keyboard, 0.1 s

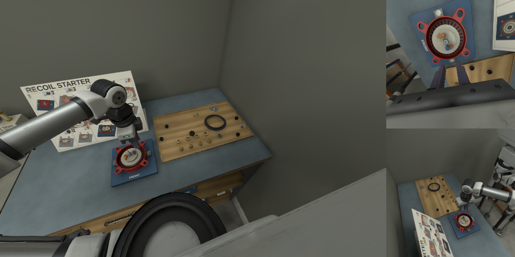R -219 439 304, 0 100 1, -29 -1 96, 26. Base. Camera 571, 0 76 65, 100 0 0

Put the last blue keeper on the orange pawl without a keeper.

> d21 f2 w8 e1
